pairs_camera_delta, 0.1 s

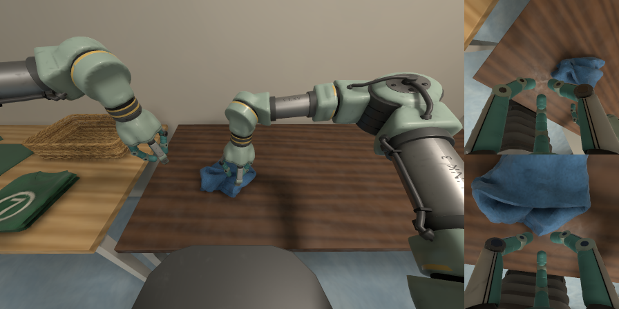R 13 74 531, -7 75 66, 91 32 -27, 34, tips 0 -25 146, 22 12 147, -22 13 147. L -208 4 448, 9 61 78, 27 -77 58, 24, tips 0 20 147, 18 -10 147, -17 -10 147. Base. Head 0 40. Camera 1293, 0 -76 -65

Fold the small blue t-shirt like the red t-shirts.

R: position x=-7 y=+25 z=+5 rotation rx=-1.2 ry=-2.7 rz=-2.4 grip=-1 thumb thumb_x=+0 thumb_y=+0 thumb_z=+0 index index_x=+0 index_y=+0 index_z=+0 middle middle_x=+0 middle_y=+0 middle_z=+0 | L: position x=+0 y=+0 z=+0 rotation rx=+0.0 ry=+0.0 rz=+0.1 index index_x=+0 index_y=+0 index_z=+0 middle middle_x=+1 middle_y=+0 middle_z=+0 | base forward=+0 left=+0 turn_left=+0.0
